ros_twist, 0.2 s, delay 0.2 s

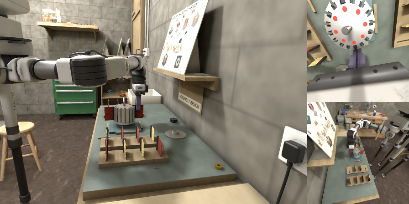R 709 118 130, 0 0 -100, -6 100 0, 2. Base. Camera 632 -762 377, 17 96 -24, 99 -16 3

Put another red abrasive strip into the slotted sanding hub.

twist: {linear: {x: 0.000, y: 0.000, z: 0.000}, angular: {x: 0.00, y: 0.00, z: 0.00}}
gripper: {position: 0.017}
cmd_vel: {linear: {x: 0.000, y: 0.000}, angular: {z: 0.00}}
